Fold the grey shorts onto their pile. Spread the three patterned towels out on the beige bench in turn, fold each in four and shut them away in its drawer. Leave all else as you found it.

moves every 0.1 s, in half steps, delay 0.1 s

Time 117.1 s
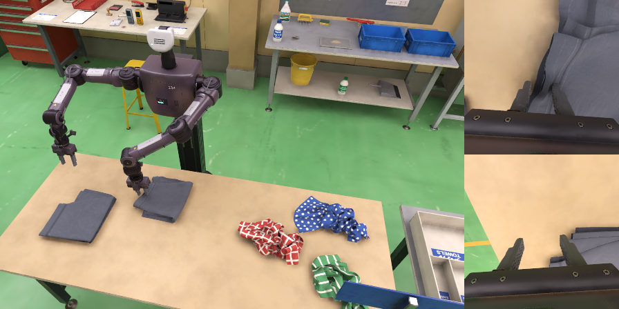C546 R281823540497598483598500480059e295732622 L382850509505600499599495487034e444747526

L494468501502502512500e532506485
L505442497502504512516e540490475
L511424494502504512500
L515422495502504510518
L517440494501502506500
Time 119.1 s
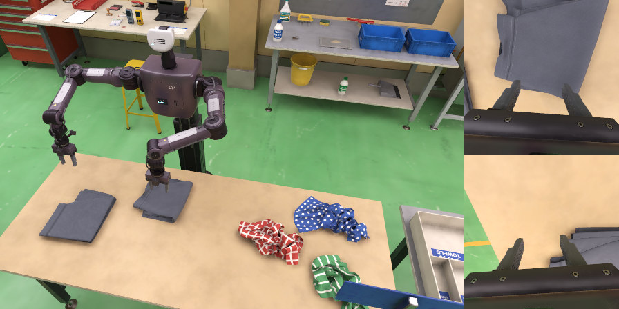C546 R281823540497598483598500480059e295732622 L414820494491600501598509481069e488731515

L578492470
L580494471500502500503
L585494468
L589494465500500500503e548488517
L591496465
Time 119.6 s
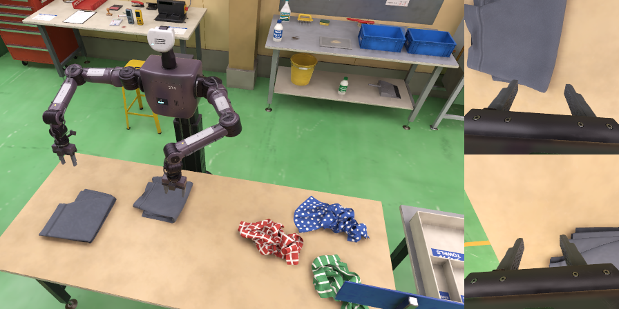C546 R281823540497598483598500480059e295732622 L438818484491600502598509480081e507729520

L587498468
L555498481
L520500496
hold
hold
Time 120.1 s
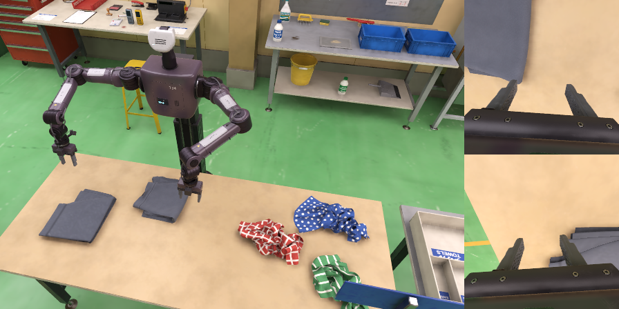C546 R281823540497598483598500480059e295732622 L452818478490600502598510481080e514728522

hold
hold
B502503500
B508513500
B515526500
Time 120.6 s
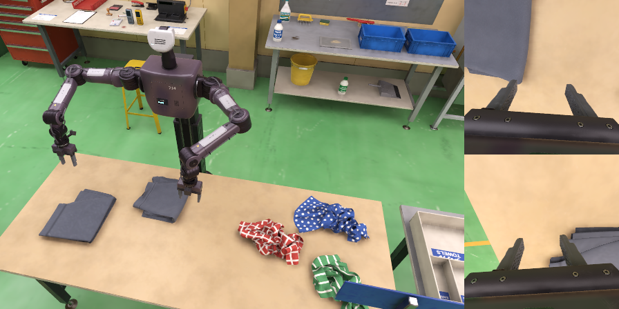C546 R281823540497598483598500480059e295732622 L452818478491600502598509481080e514728522

B522538499
B526545500
B527547500
L501498504500502500500 B525544500
B521536499
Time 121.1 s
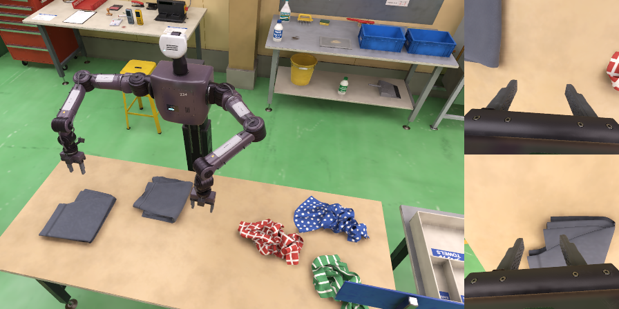C546 R302823521496599483598500480059e317732602 L473819460491600502598510481080e536728503

L492492510 B514524500
B506510500
hold
hold
hold
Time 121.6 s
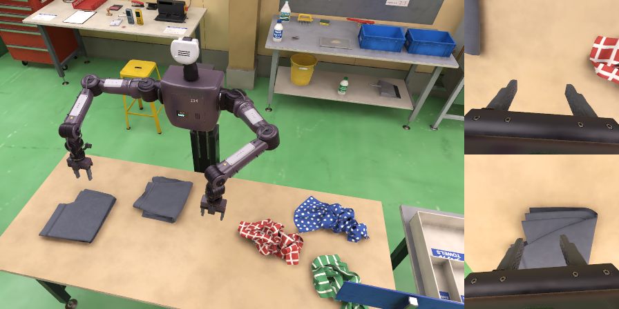C546 R309823515496598483598500479059e323732598 L480818453491600502597509480080e541728497

hold
hold
hold
hold
hold
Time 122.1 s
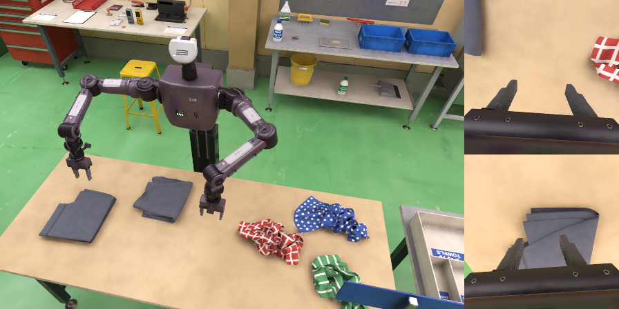C546 R309823515497598483598500479059e323732597 L480818453491600502597509480080e541728498

hold
R529498504502486502500 L497498505498514500500
R556498505505470503503 L491500508498528500500
R566496505505466505500 L489502508498532500500
R565498507505466503500 L489500508496534501500
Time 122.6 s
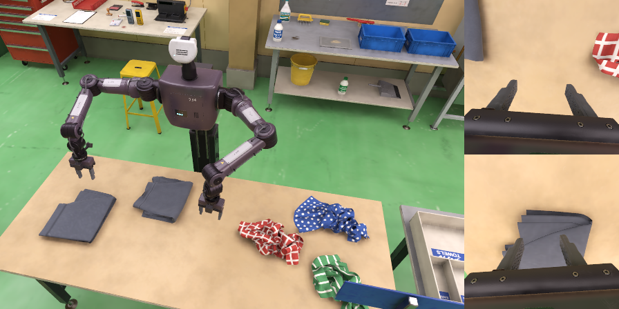C546 R314823516497599484600501490059e323732597 L478818455491600502595509470080e540728497

R563498507505466503500 L488500511496534501500
R561498508505466503504 L486500511496532501500
R562498505505466503500 L486500509498532500500
R560498506505468503500 L488500509498534500500
R560498506505468503500 L489502508496532501500
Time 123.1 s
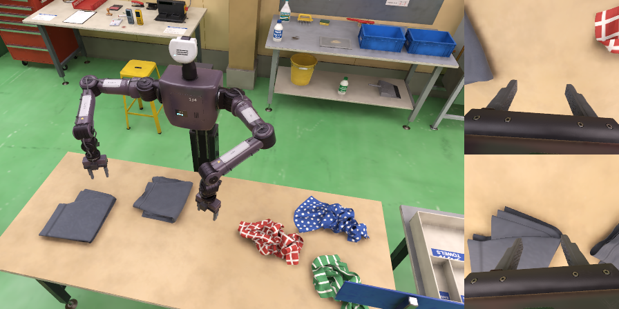C546 R333823518498599489596505526063e322733595 L474819457492600502578508438080e537727496

R560498506505466505500 L488502509496532501500e487492495
R560498506507466505500 L488502511498532500500e482490493
R558498504507466503503 L486502511498532502500
R556500505505466503500 L486504509496534501500
R558500506505466503500 L486504509496534501500
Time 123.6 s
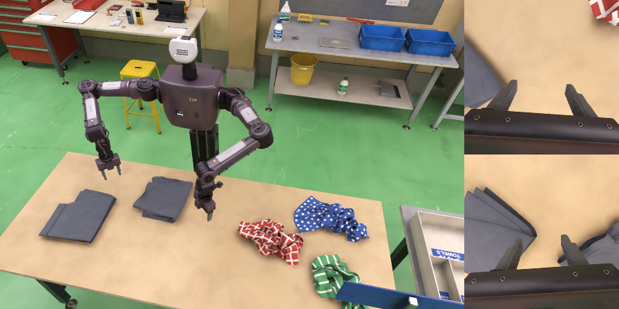C546 R347823518498600493585506553063e322734589 L470819459491600502558507419080e535725495

R558498506505468503500 L486502511496532501500
R557498507505468503500 L488502511496532501500
R556498505505466503500e506506450 L488504509498532500500
R554498505507466503500e507500445 L486504509498532500500
R554498503505466503503e510492441 L484504510496532501500
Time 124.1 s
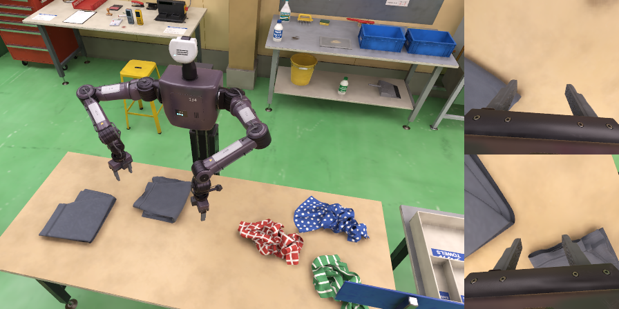C546 R363823520496600497563505578066e323736579 L466821461492600502529504404080e532725494

R554498505505466505500e512492438 L484504510496532501500
R552498506505468505500e514490438 L486504511498532500500
R554498505505468503500e518486437 L486504511498532500497
R552498504505466503500e525484434 L486506511496532501500
R550498504507466503500e527480433 L484504511496534503500
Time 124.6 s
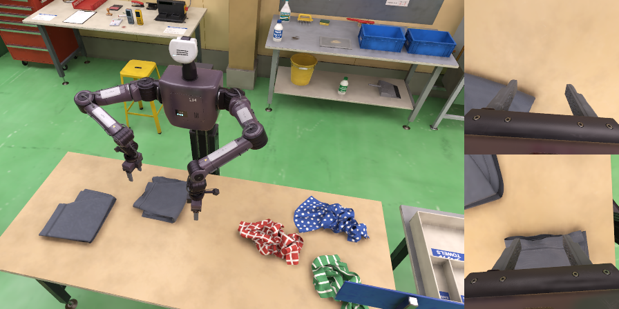C546 R378823521493600500532502595069e328732559 L460823463492600502495502400080e527724493

R552500504506466501500e532482436 L482504512496534503500
R552502504504468501500e533482440 L484506511496532501500
R550502504504468501500e537478441 L482506510496532503500e481494496
R549504502504466499503e541474442 L482508510496532503500
R547506502504466499500e544478446 L484510511496532503500
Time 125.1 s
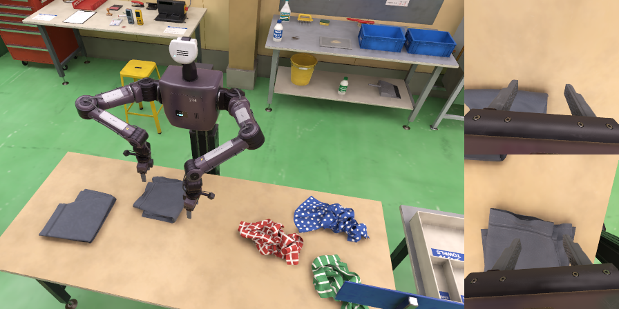C546 R391824521491600503503498600069e335728545 L456824466491600502467498406077e524723492

R548508504504468501500e550480445 L482512512496530503500
R548510504504468501500e549490449 L482512512495532503500
R547510502504466499500e542502459 L482512512495532503500
R547514502504466499500e545508460 L480512512496532503500
R546514503504466501500 L480514510496532501500
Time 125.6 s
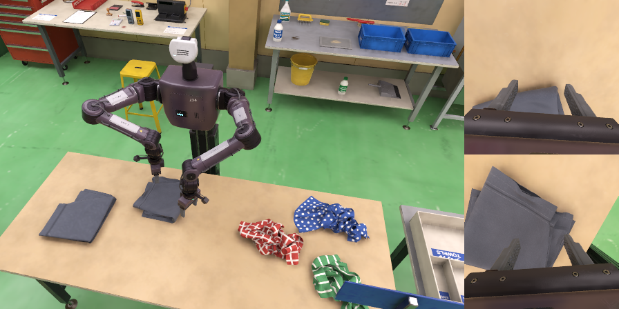C546 R404826521489599504471493595072e348724531 L450828468488599501439494421077e520723491

R546516503504468501500 L480516510496532503500
R546518503504468499500 L480516512496532503500
R546518503504466499500 L478516513495532503500
R544518503504466501500 L480518512495532503500
R541520502504468501500 L480520514496532503500
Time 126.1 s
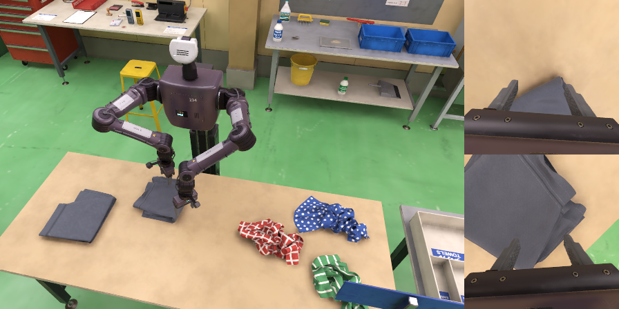C546 R418832522487599504439489579072e364728520 L444833471487599501416489446077e513724490

R544522503504468499500 L478520513496532503500
R542522504504466499500 L478518513496532503500
R541522502504466501503 L478518513496530501500
R541524502504468501500 L476520513495532503500
R539524502504468499500 L478522513495532503500
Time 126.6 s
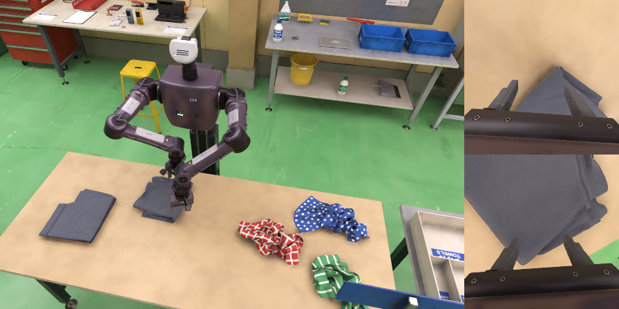C546 R429838522485599504418485555072e379733515 L438839474485599502404486475077e506727490

R539524502504466499500 L478522513496532503500e465504501
R539524502504466501500 L476522513496532503500e467506501
R539524500504468501500 L476522513495532503500e476520501
R535524501504470499500 L480522512496530503500e482528502
R521514502502480500500 L488512509498518500500e488522500
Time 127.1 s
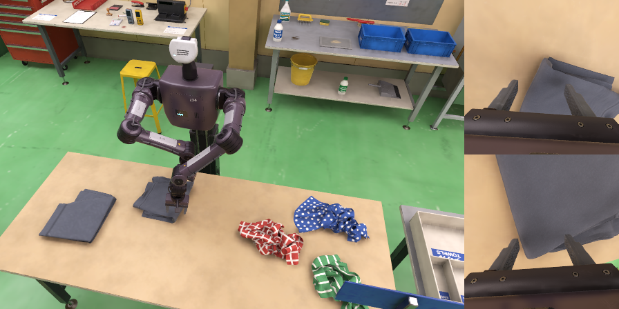C546 R440845522483598504405483525075e393737513 L431846477483598503402483506077e500730490

hold
R500498502
hold
hold
hold
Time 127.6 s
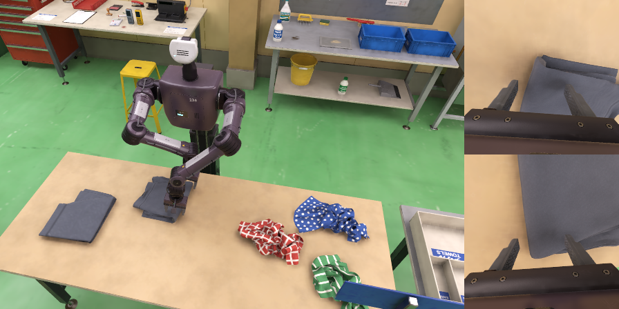C546 R442847522483598504403483520075e394737513 L430847478483599504402483511077e499731490

R500498500
R498500498 L498500500
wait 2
R500498502
hold
R500508502500500500493 L500506502500500500491
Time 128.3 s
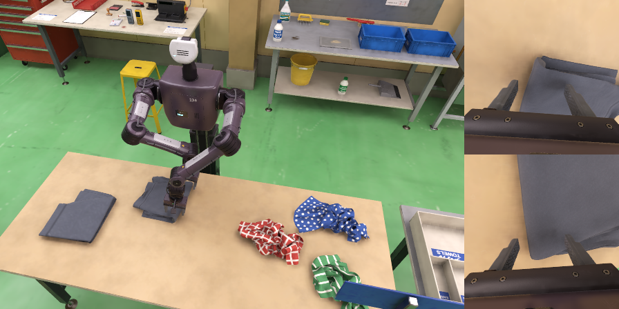C546 R442847521483598504404483520075e394737513 L430847478483599504402483511077e499731490

R500524502e508508500 L502522502
R500530502 L504530501
R500524502 L502524502
R500516502 L501516504
R500510502 L498508502
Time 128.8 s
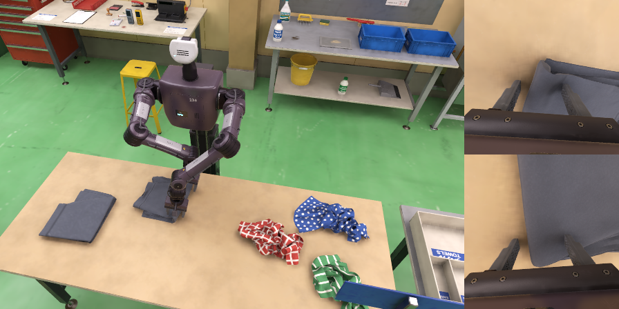C546 R442852521483598504404482520069e396740513 L431852478483599504402483511068e498735490

L498504502
hold
R501504504
hold
hold
R497504505500500500487 L496502503500500502486
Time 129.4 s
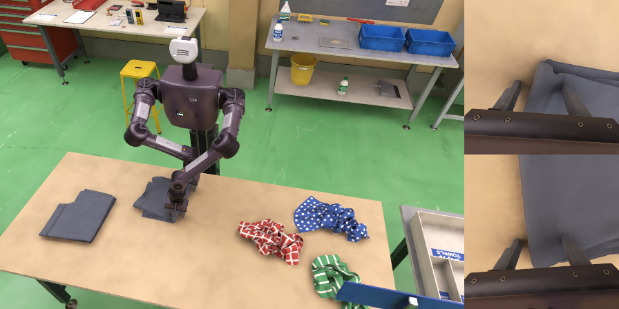C546 R442853521483599503403483520068e396741513 L431853478484599503402484511069e497736490

R495504505500500500473 L495502503500500502472
R493502506 L493502504
R491502506500500502460 L491502504500502502464
R493502504500500502472 L491500504
R495500503500500502490 L495500503500500500490
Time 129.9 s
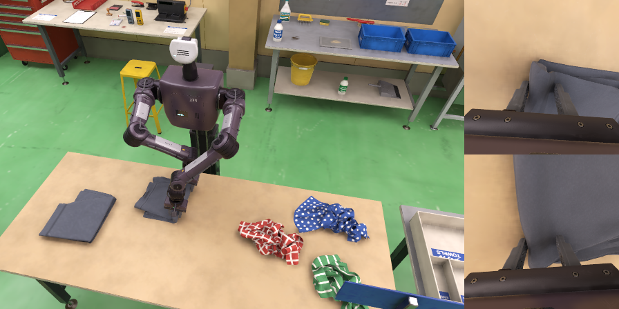C546 R441854521483599503403483520034e395741513 L429854478483598504402483512029e497736491

R493500504500500500490 L496502503500498500490
R493502504500500500490 L496502503500500500490
R493502504500500500490 L496502503500500498490
R493502504500500500490 L496502503500500498491
R495502503500500500490 L496502503500500500492
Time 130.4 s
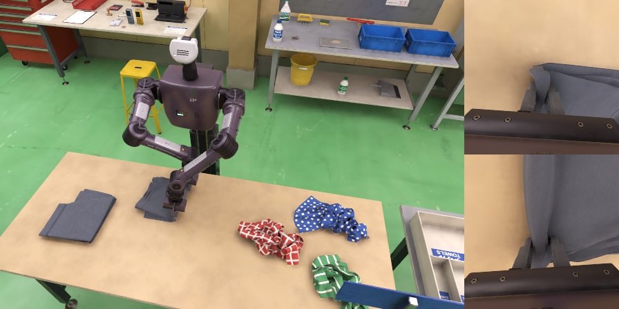C546 R440854522483598503404483520021e394740513 L428853478483598504402483511015e496737491

R496502503500500500490 L498502502500500500493
R498502502500500500490 L500502500500500500494
R498502502500500500490 L500502500500500498494
R498502502500500500493 L500502502498498498494
R496504503502500500494
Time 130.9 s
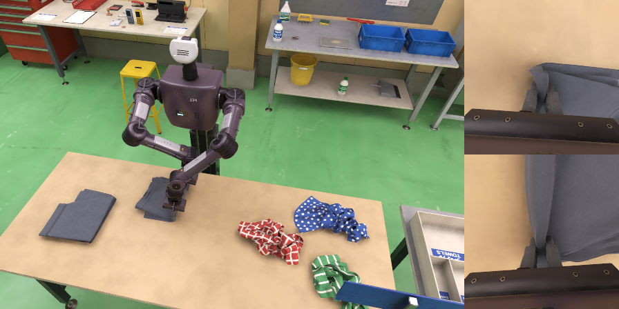C546 R440853522483598503404483520012e394740513 L428853478483598504402483512012e496737491

R496504503502500500493 L500502500500500500500
R498504502500500500493
R498504502500500500495
R498504502500500500494
R498504502500500500494
hold
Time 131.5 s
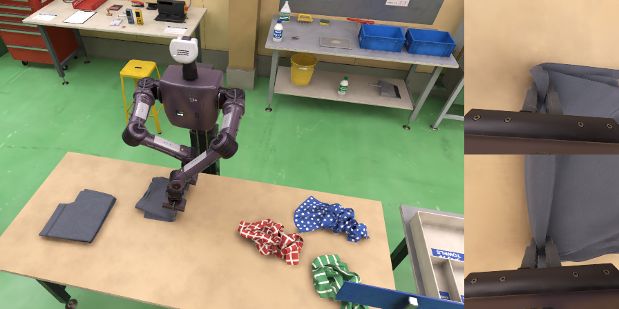C546 R439853522483598504404482520010e394740513 L428853478482598503402482511012e496737491

hold
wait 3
R496476501500500498500 L498476500500500498500
R494450499499500496500 L496448499499500496500
R493438497499500496500 L495436497
R493436497 L493434495499500496500
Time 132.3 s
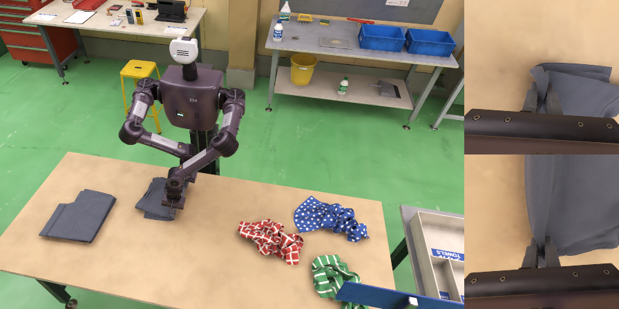C546 R438845521485599503403485520009e389735513 L427845478484599503402484512011e497731490

R493434495500500498500 L494434493499500496500
R493436495499500496500 L494436493499500496500e491458504
R492438491499500496500 L494438489499500494500
R492438489499500494500 L489438488499500494500
R489438486499500494500e464448514 L489436486499500494500
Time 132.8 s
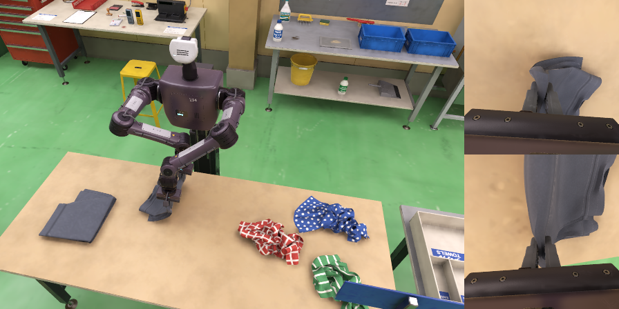C546 R437829519488599503403488520009e382725514 L425829475488599502401488512011e496722491

R489438484499500494500e473434518 L489436484498500492500
R490438482499500494500e474436522 L488438482498500492500
R490438480499500494500 L488438480498500492500
R489438478499500494500 L489436478499500494500
R489438478499498494500 L491436475499500494500
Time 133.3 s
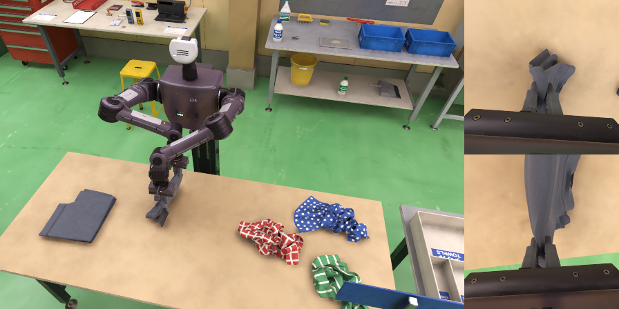C546 R433812513494600501402494520009e373710519 L422812470494600501401494512011e490712494

R490438473499500494500 L492436473499500494500
R492436471499500496500 L492436473499500496500
R494436469500500498500e493450526 L494436469499500496500
R495436466500500498500e501446526 L495434466
R497434464e499458523 L497434464499500496500
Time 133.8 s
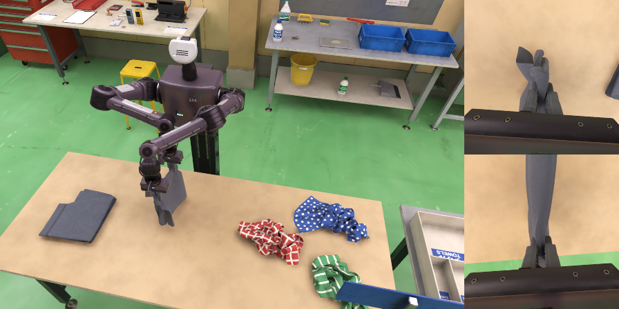C546 R430792503499600500402499520009e366697528 L419792460499600500401499512011e482703500

R495440464500500498500e499472516 L497440464
R498462478500500498500 L498462478
hold
hold
R503500504
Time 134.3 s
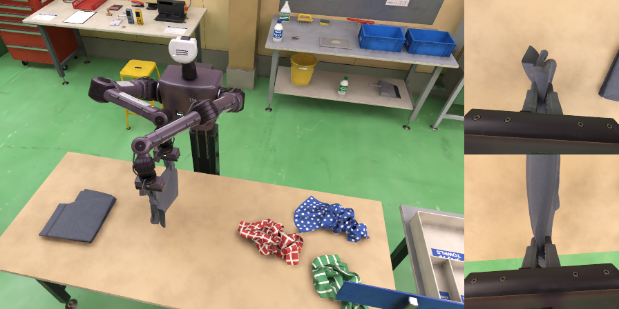C546 R429784498500600500402500520009e366693531 L418784455500600500401500512011e477701503

hold
hold
R503500504 L503498505
hold
hold
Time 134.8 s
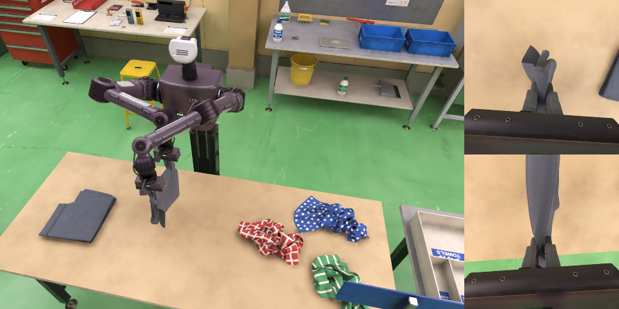C546 R430784498500600500402500520009e366693530 L418784455500600500401500512011e477701503

R503498504 L505498503
hold
hold
hold
hold
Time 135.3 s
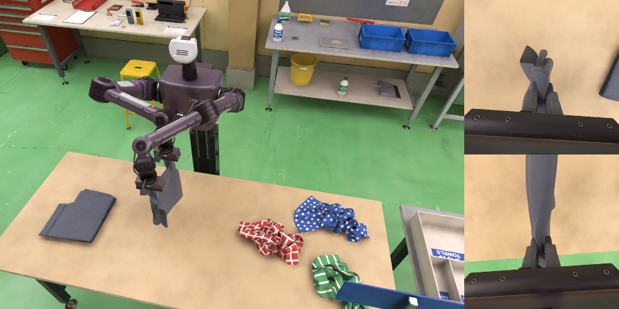C546 R430784498500600500402500520009e366693530 L418784455500600500401500512011e477701503

hold
hold
hold
hold
hold
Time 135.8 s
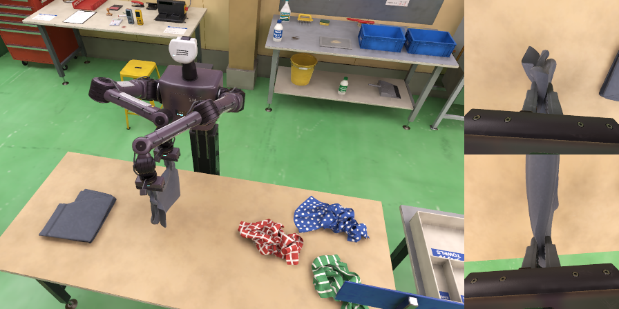C546 R430784498500600500402500520009e366693530 L418784455500600500401500512011e477701503

hold
hold
hold
hold
hold
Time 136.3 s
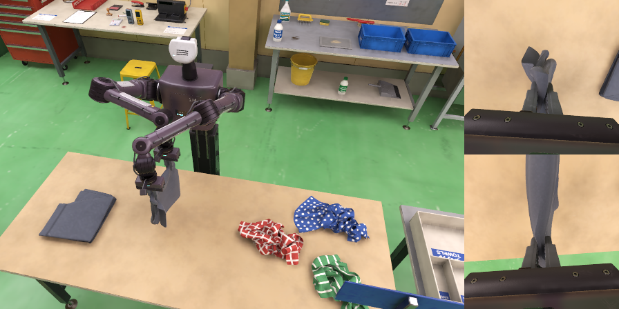C546 R430784498500600500402500520009e366693530 L418784455500600500401500512011e477701503

hold
hold
hold
hold
hold
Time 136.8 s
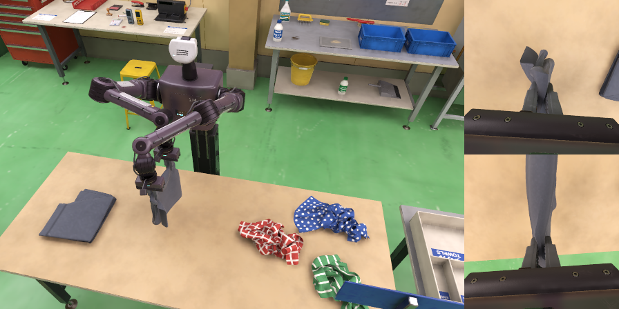C546 R430784498500600500402500520009e366693530 L418784455500600500401500512011e477701503

B500497500
B501491500
B502484500
B503476500
B503469500
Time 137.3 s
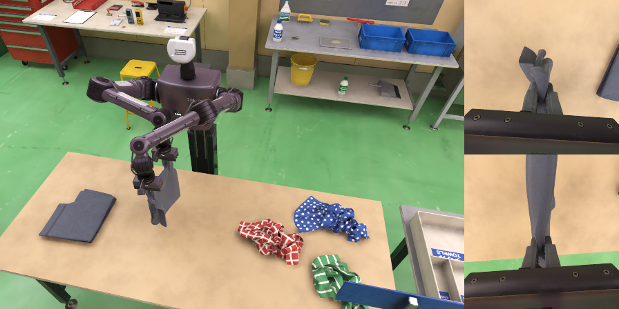C546 R426784499500600500402500520009e363693531 L414784455499600500401499512011e474701503

B504463500
B504458500
B505453501
B506448501
B506445500
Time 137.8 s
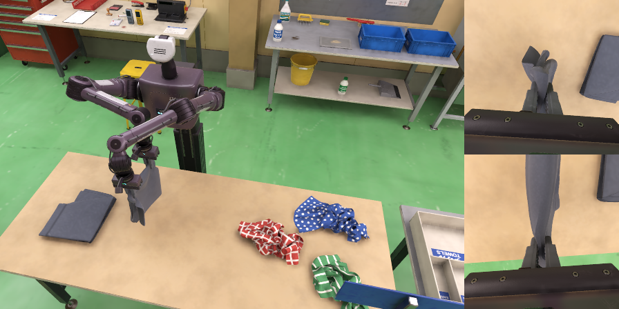C546 R402784501500600500402500520009e341693533 L391784457500600500401500512011e452701505

B506442500
B506440500
B506439500
B506439500
B507440500
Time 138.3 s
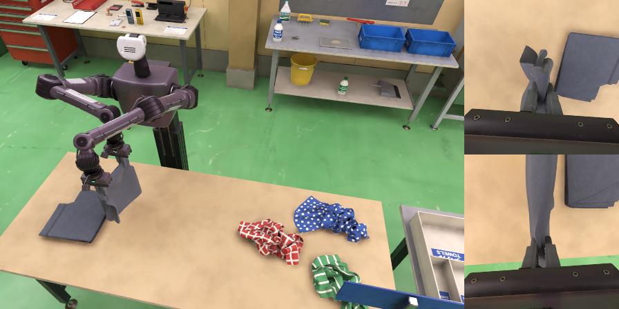C546 R369784504500600500402500520009e309693536 L357784461500600500401500512011e420701508

B507441500
B506444500
B505447501
B505452501
B505456500
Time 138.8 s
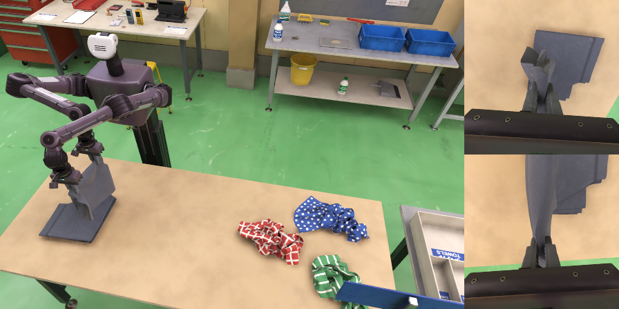C546 R337784507500600500402500520009e277693539 L326785464500600500401500511011e388701511

B504462500
B503468500
B503474500
B502481500
B501489500
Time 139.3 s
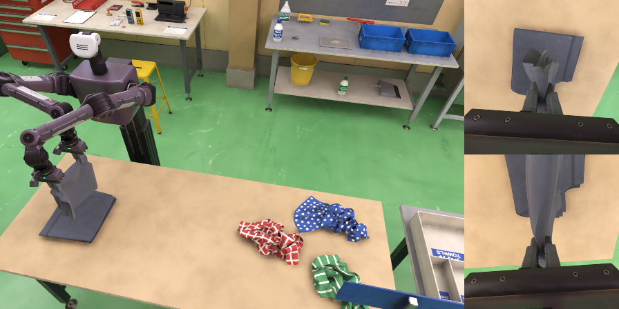C546 R318784509500600500402500520009e255693541 L306784465500600500401500511011e366700513

hold
hold
hold
hold
hold
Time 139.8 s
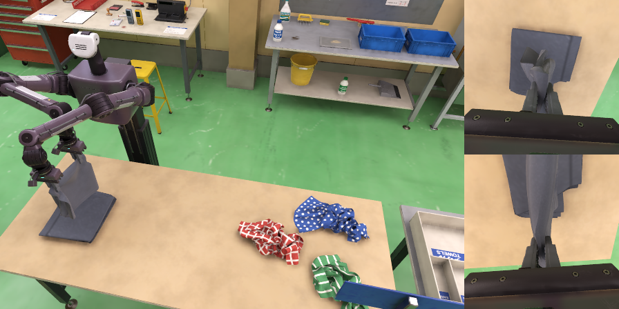C546 R318784509500600500402500520009e254693541 L307784465500600500401500511011e365701514

hold
hold
hold
hold
hold
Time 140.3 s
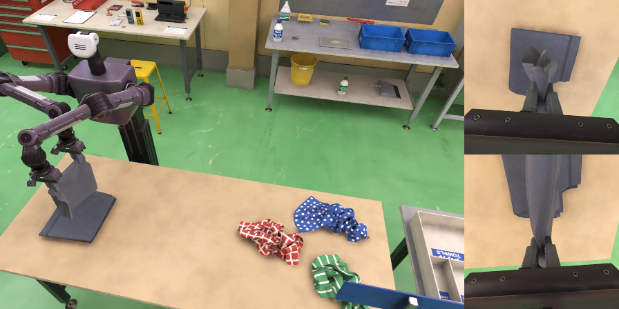C546 R317784509500600500402500520009e254693541 L306784466500600500401500512011e365701514

hold
hold
hold
hold
L503498504
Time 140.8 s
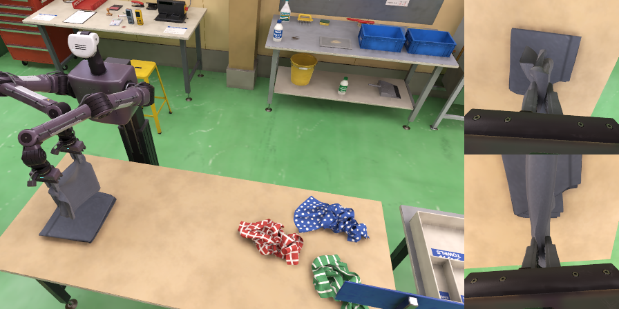C546 R317784509500600500402500520009e254693541 L306784465500600500401500511011e365701514

hold
hold
hold
hold
hold
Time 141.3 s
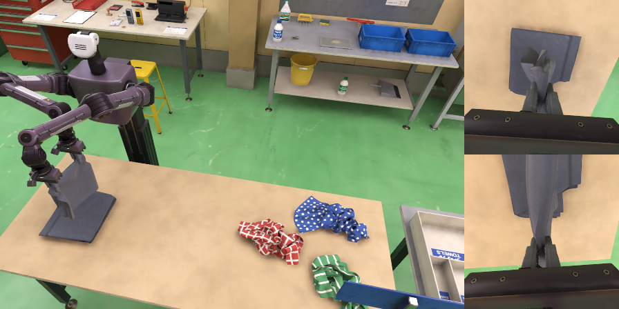C546 R317784509500600500402500520009e254693541 L306784465500600500401500511011e365701514

hold
hold
R478502500502500512500e515484503 L480500502502500510500
R453504499504502522500e530466508 L455504501504502522500
R445504499503502526500e538462509 L449506498505502525500
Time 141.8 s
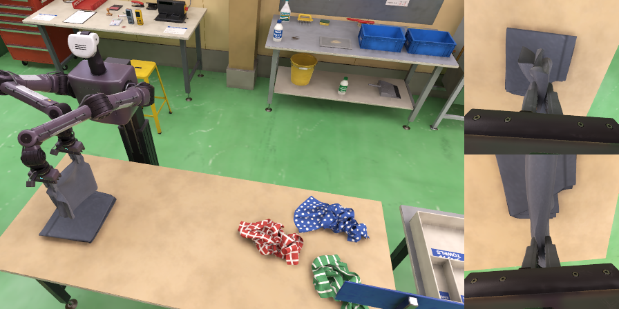C546 R314785509495600501402494520009e255691541 L302785465495600501401495512011e365701513

R445504499503502526500e542466506 L449504498503502526500
R447502499505502525500e539478500 L449504500503502526500
R445502501505502525500e536490497 L447502501505500525500
R445504501505502525500e542488498 L449502498505500525500
R445502499503500526500e549484498 L449504498503502526500
